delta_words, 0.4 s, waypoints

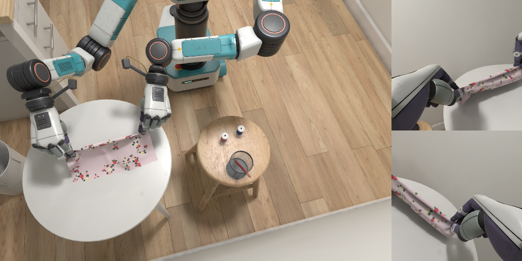R -331 685 223, 10 94 -32, 29 -33 -90, 0, tips 16 44 120, 24 56 121, 7 55 122, -8 29 64, -17 31 56. L -131 687 299, -34 84 -43, -29 34 89, 0, tips 23 -50 121, 16 -58 121, 7 -34 72, -8 -28 64, -17 -31 56. Camera 1387, 3 92 40, 100 -3 0

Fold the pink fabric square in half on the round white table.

R right 1 near 1 tipaway 0 open 1t500508497i499496498m499497499r500499499l500500501 L right 1 near 1 tipaway 1t497473483i506530485m500500499r500500499l501501501
